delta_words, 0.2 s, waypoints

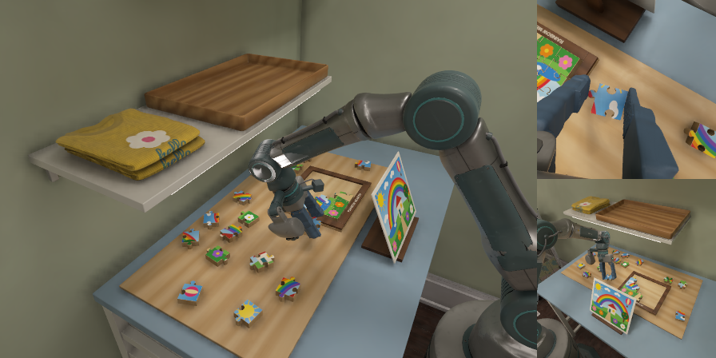R 113 627 722, 47 88 2, -25 16 -96, 55. Base. Camera 694, -1 54 84, 100 1 0

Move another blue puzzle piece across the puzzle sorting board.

R left 1 down 3 near 28 tipnear 4 cw 12 tipleft 2 close 10 B500500500
